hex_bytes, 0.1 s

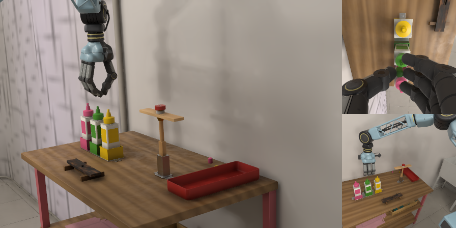R -274 274 1788, -1 100 4, -85 1 -52, 11, tips 0 -17 176, 30 13 177, 0 17 179, -30 13 177. Camera 516, -1 21 98, 100 5 0

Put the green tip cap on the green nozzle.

7EE80A813800800800FFF800800800800800800800800800800800800
